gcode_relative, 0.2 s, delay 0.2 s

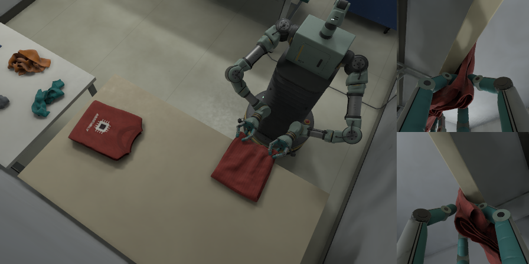R 622 -98 18, 100 -6 0, 5 87 -49, 26, tips 0 -21 146, 18 10 146, -18 11 146. L 613 98 18, 98 -19 0, 17 85 50, 11, tips 0 16 143, 12 -6 142, -10 -6 142. Base. Camera 1351 81 1506, -38 -24 -90, -57 82 2

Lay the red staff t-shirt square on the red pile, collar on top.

T1 G91 G1 X-0.2 Y0.3 Z-1.3 A0.0 B0.0 C0.0 S0.0
T1 M100 (middle) -0.7 0.5 1.2
T2 G91 G1 X0.0 Y0.0 Z-2.5 A0.0 B0.0 C0.0 S0.0
T2 M100 (thumb) 0.0 -1.3 0.3
T2 M100 (middle) 2.0 0.2 -0.3
